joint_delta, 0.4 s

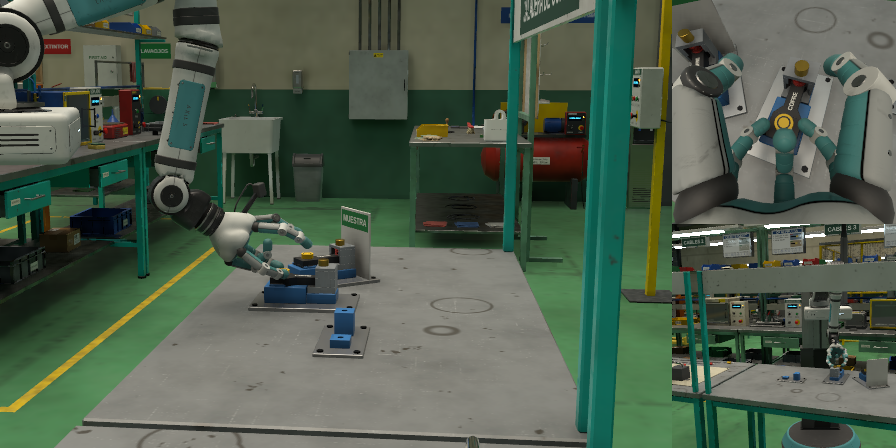R joints -14 60 133 10 -68 150, 531 78 76, 82 4 -57, -45 -57 -69, 69, tips 0 -79 147, 74 -24 147, 16 22 147, 13 -17 93, -25 -9 147. Torso joints 871. Base. Camera 271 -1559 432, 22 96 -16, 98 -22 0

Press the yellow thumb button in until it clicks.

R511465515480537514501t500500500i500500500m500500500r500500500l500500500 B500500500
